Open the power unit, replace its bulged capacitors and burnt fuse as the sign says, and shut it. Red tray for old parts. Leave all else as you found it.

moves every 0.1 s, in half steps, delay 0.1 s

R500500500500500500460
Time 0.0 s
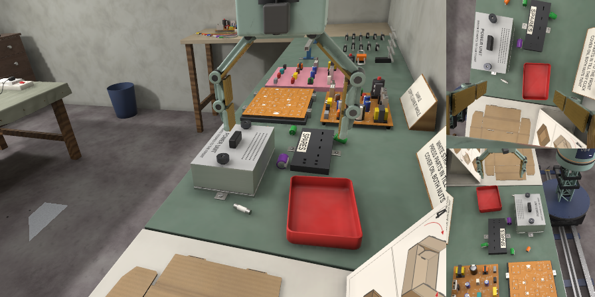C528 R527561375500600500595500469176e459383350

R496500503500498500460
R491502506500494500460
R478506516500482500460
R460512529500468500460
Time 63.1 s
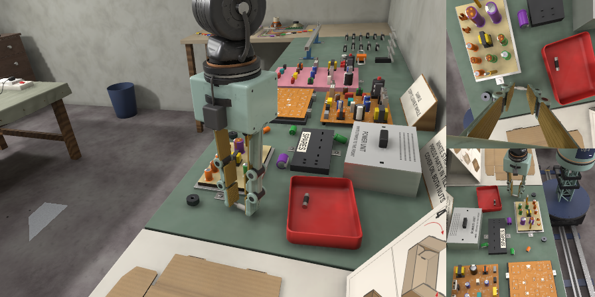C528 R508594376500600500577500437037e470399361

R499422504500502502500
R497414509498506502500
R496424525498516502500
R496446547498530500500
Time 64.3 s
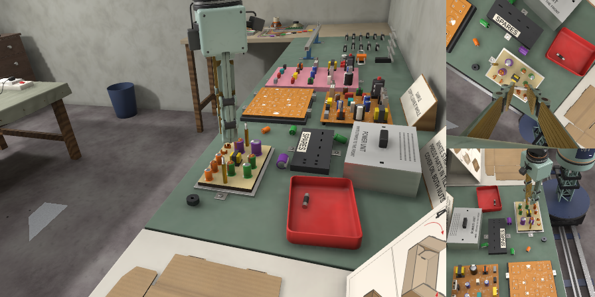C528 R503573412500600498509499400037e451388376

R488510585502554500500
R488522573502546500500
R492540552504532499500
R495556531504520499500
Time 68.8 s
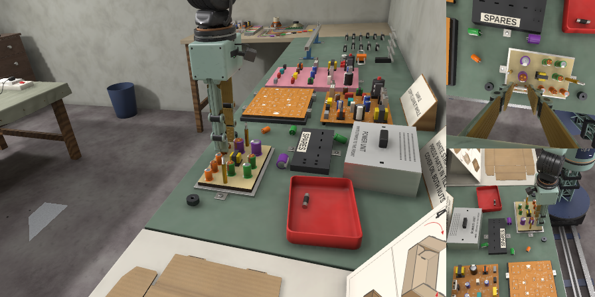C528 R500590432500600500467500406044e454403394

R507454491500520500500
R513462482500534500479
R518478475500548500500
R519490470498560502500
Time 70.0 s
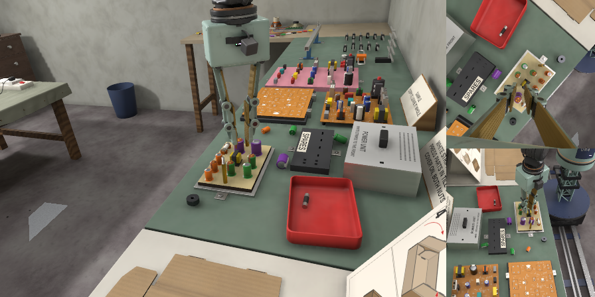C528 R511580417500600500401500488023e457396381

R518508473498556498500
R515516479498542500500
R510524488500526500500
R505528495500512498500
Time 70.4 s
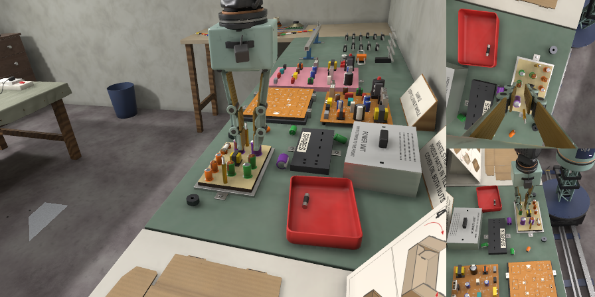C528 R514582411500600500404500528023e461398377

R500528498
R500528498
R500522500500500500500
R500514500500500500485
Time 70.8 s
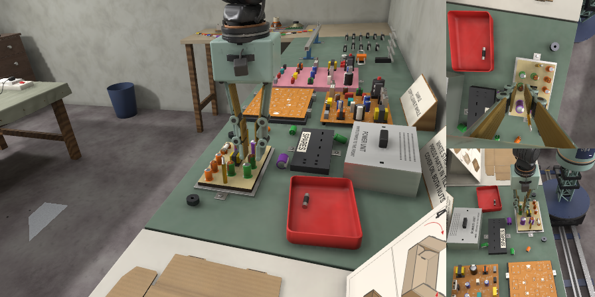C528 R515588410500600500406500533023e463402379

R500506500
hold
hold
hold
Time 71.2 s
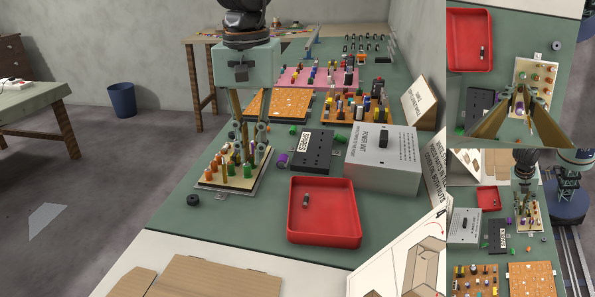C528 R515590410500600500406500533017e464403379

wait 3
R500498500
R500496500
R500490500
R500484500
R500474500
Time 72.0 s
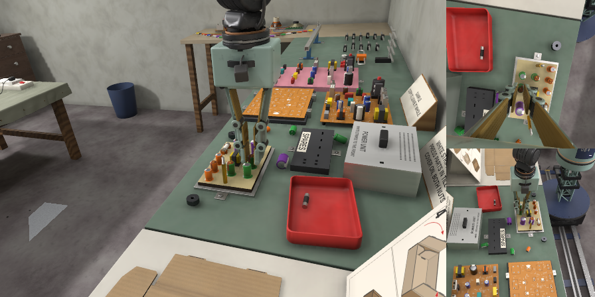C528 R515589410500600500406500533017e464403379

R502466500
R509464492
R520470485
R541476469
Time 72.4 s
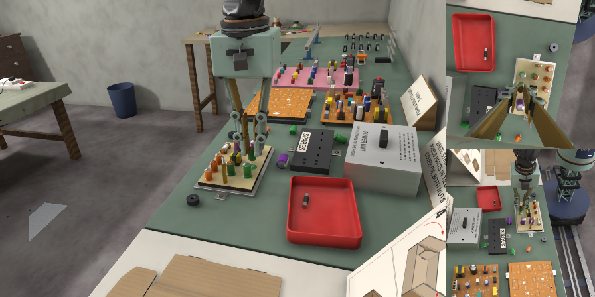C528 R516584410501600500406501533017e462399377

R560486456
R574496445
R579500440
R581502438
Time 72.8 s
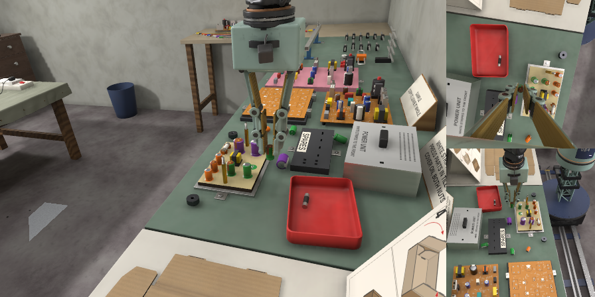C528 R527580401499600500406499533017e467399370

R579504440
R576508443
R570514448
R552530461
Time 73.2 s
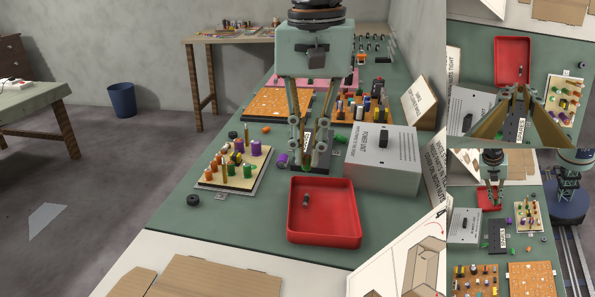C528 R543581389499600501406498533017e475405360

R533540476
R514540490
R505534495
R500522500
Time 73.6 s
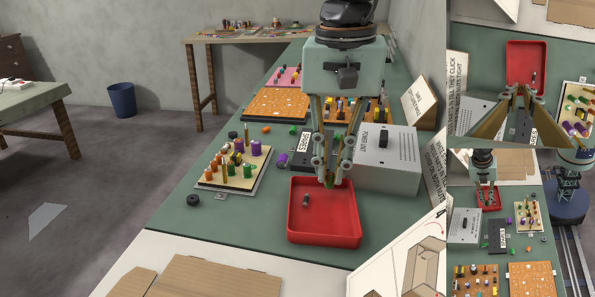C528 R551588383499600500406499533017e482412357

R498514500
hold
hold
hold
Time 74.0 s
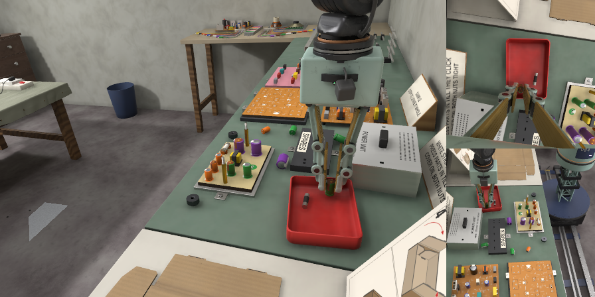C528 R551591382500600500406500533017e483414358

R500500500500500500510
hold
hold
hold
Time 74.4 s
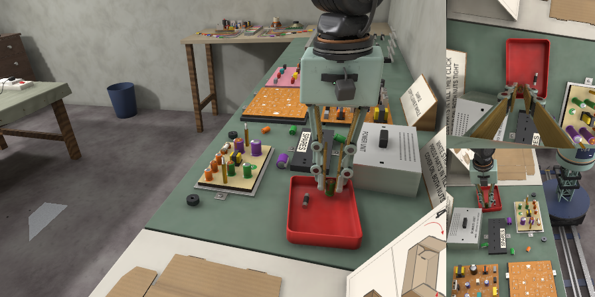C528 R551591382500600500406500533026e483413358

hold
hold
R500496500
R500488502
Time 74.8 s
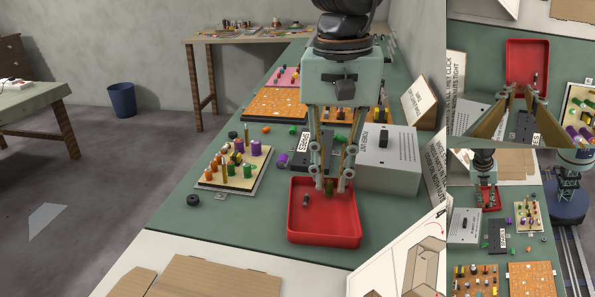C528 R551591382500600500406500533027e483413358

R500470502
R503452506500496500500
R508444521500482502500
R517450542500468502500
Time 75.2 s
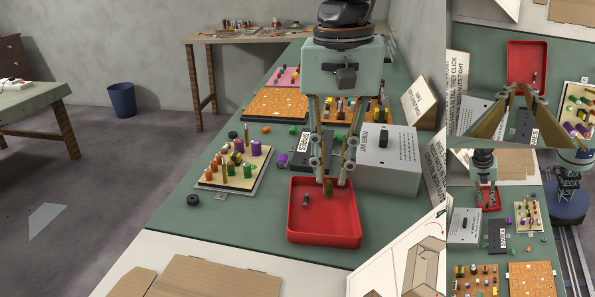C528 R552585383500600500405500532027e480410357

R527472564499450504500
R534488582501436504500
R536500593501428504500
R536502593502428502500
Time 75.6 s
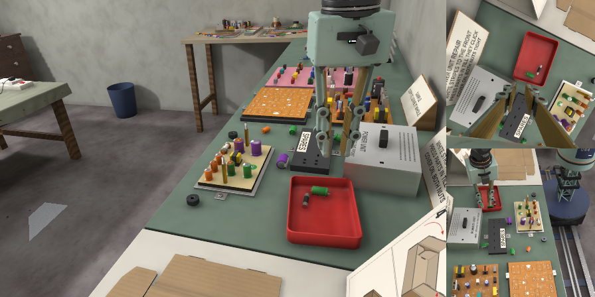C528 R557578395498600500400498499027e479411363

R538502595504426501500
R540502595506426499500
R538502595506426499500
R538504593506428499500
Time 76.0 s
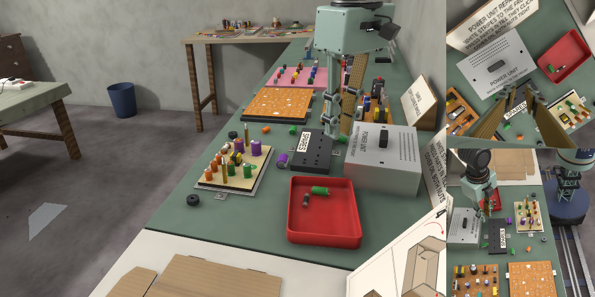C528 R564578414496600499414496448027e482423374

R537508587506432499500
R533514580508440497500
R524526559508456497500
R514534538506472497500
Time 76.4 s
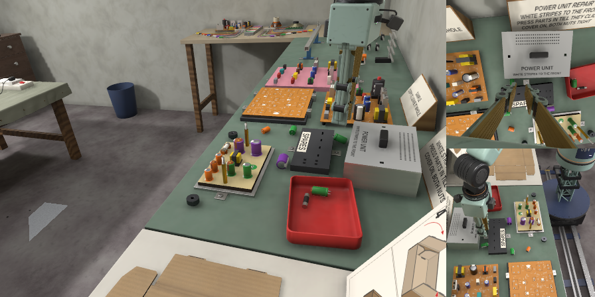C528 R572579432495600500449497414027e485437383

R509536517504488497500
R503532506
R500522500504500497500
R500514500
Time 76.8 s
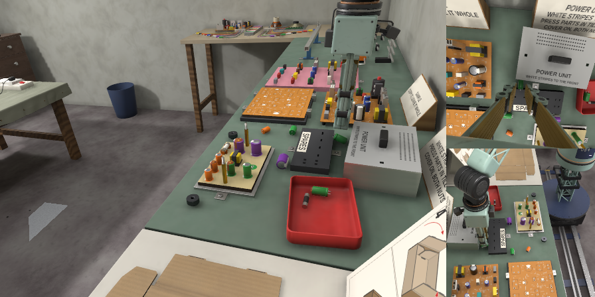C528 R574585438496600500460499408027e487445386

hold
R500504500
hold
hold
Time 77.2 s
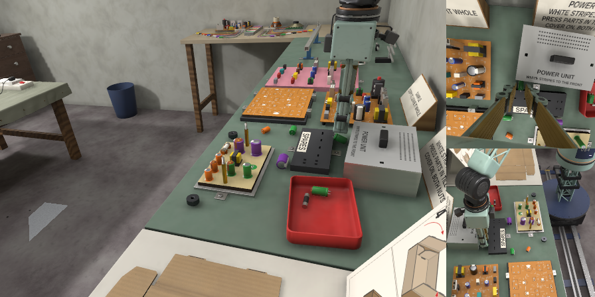C528 R574587438496600502460500408027e487445386

hold
R502502500498498498500
R502504498
R502508498499494496500
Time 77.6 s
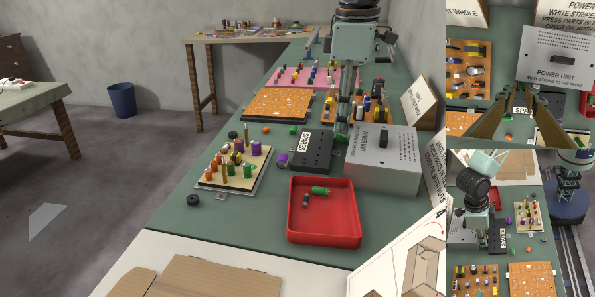C528 R574588437497600501461500408027e487445386

R502512498499492494500
R502518498497492494500
R504522499497494494500
R502524500
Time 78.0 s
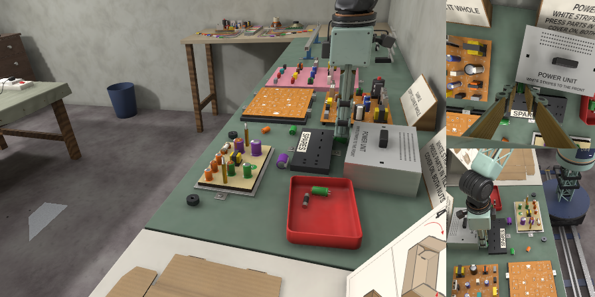C528 R574591437500600500466500406027e486445387

R500520500
R500516500
R500510500
hold
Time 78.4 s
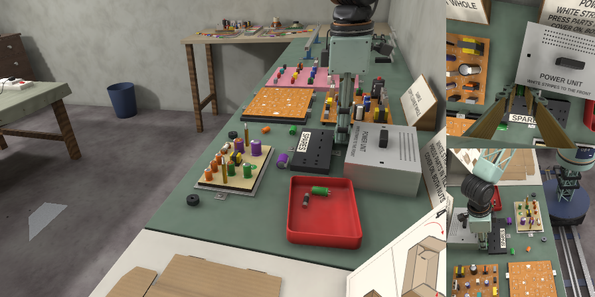C528 R574595437501600499467500406027e487447388

hold
R500500500500500500481
R500500500
hold
hold
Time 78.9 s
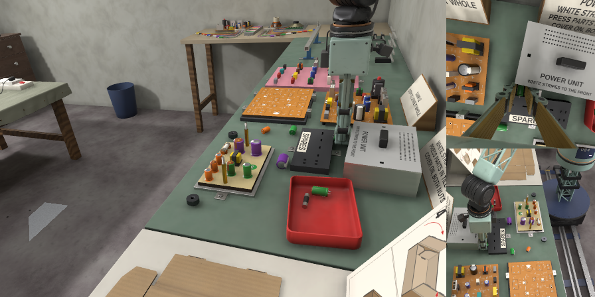C528 R575595437501600499466500406023e487447388

hold
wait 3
R500496500
R498490500
R498476500500502500500
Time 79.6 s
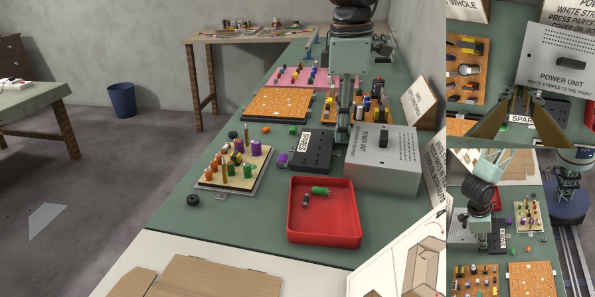C528 R575595437501600499466500406017e487447388

R494466501498508500500
R490464504494518501500
R485474507490530500500
R480486511486540498500
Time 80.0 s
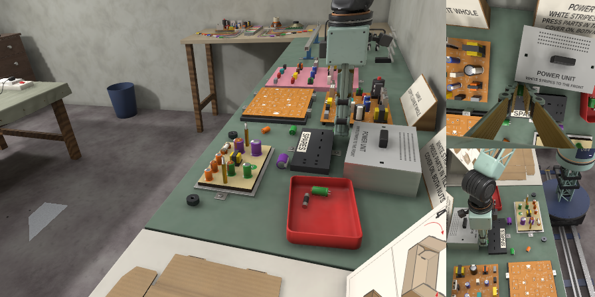C528 R573589437502600498460499408017e485443388

R475494510483548497500
R475502510483550495500
R474500512482550491500
R474500512484550488500
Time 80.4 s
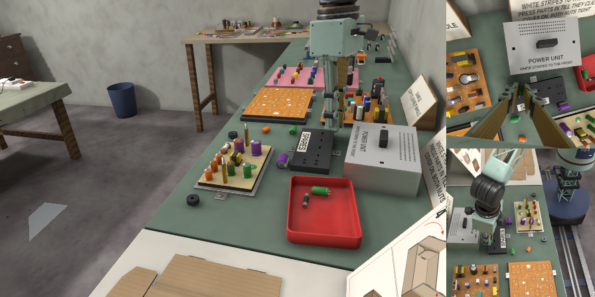C528 R569587439502599488433492426017e482444394

R474502512484550486500
R473502510484550486500
R473504510483548485500
R477508510485542484500
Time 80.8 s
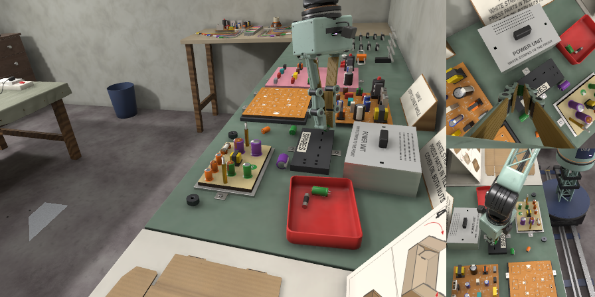C528 R563587442504597476410493457017e477446402

R483512507488534486500
R491518506492520491500
R494522501497510494500
R498518500
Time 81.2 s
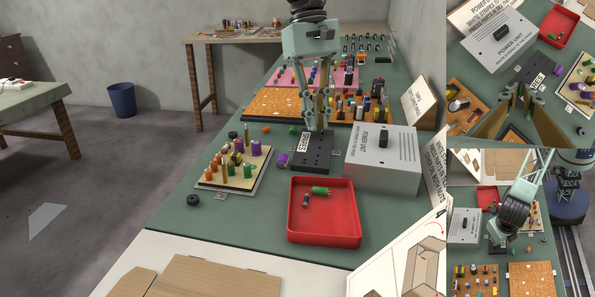C528 R559589443506594467402499481017e475450408

R498510500
hold
hold
hold
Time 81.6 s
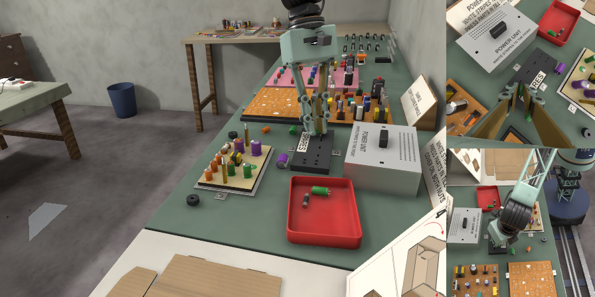C528 R559592443506594466402500482017e475452409

hold
R500500500498500500510
hold
R500502500500500500500
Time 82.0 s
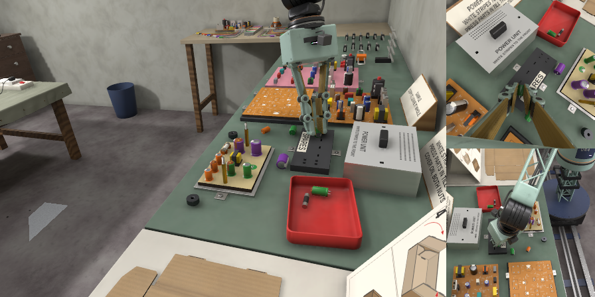C528 R559592443506594466402500482022e475452409

hold
hold
hold
hold
